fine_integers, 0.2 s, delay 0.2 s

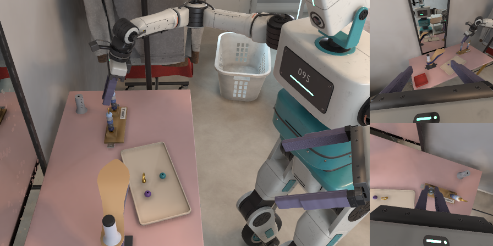R 592 -409 954, 33 -7 -94, -21 -98 -1, 20. L 416 288 1227, 66 -57 -48, -63 -77 5, 128. Base. Camera 793 652 1774, -32 -68 -66, -91 41 1
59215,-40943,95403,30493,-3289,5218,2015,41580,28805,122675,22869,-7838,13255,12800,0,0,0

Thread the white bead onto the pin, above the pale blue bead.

59351,-41207,93663,30424,-3339,5295,47,41596,28801,122671,22871,-7839,13251,12800,-1,0,0
